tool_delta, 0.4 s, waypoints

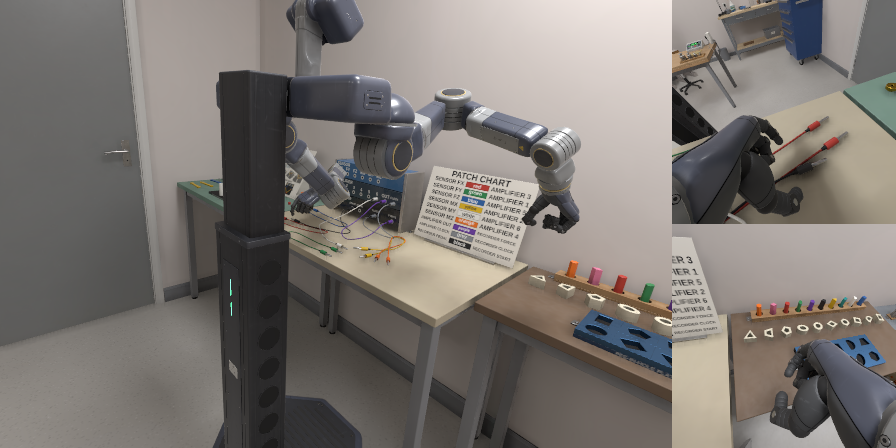R 509 247 830, -20 90 39, 98 17 12, 11, tips 17 29 106, 17 66 107, 6 43 74, -10 40 66, -22 39 60. L -131 442 1519, -28 91 29, 73 0 68, 44, tips 15 -7 120, 15 -88 122, 6 -43 74, -10 -40 66, -22 -39 59. Base. Camera 496, 2 30 95, 100 -6 0

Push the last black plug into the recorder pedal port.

R499501500500500500499t500499500i500500500m500500500r500500500l500500500 L499500505500500500501t500500500i500500499m500500500r500500500l501500500 B500500500
